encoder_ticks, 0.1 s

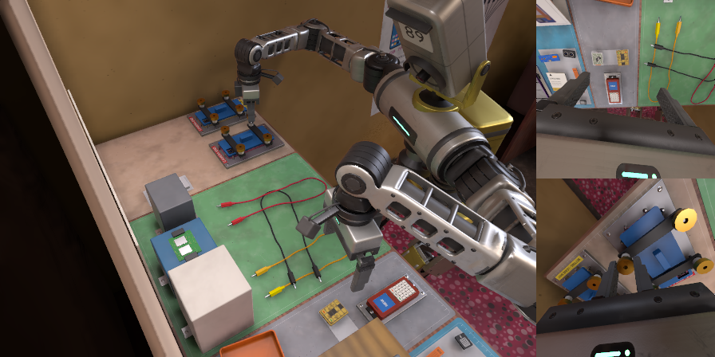R joints 83 75 -73 110 92 -100 -135, 390 -358 72, 0 0 -100, 17 98 0, 25. L joints 126 60 -98 106 -66 108 -132, 380 279 217, 0 0 -100, 0 -100 0, 110. Torso joints 281. Base. Camera 607 608 794, -19 -67 -71, -96 28 -1
2994,2902,1215,3301,3094,911,513,25,3482,2731,938,3250,1299,3274,549,110,281,0,0,2048

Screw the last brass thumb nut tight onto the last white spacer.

2992,2897,1212,3298,3089,908,514,0,3482,2731,938,3250,1299,3274,549,110,281,0,0,2048
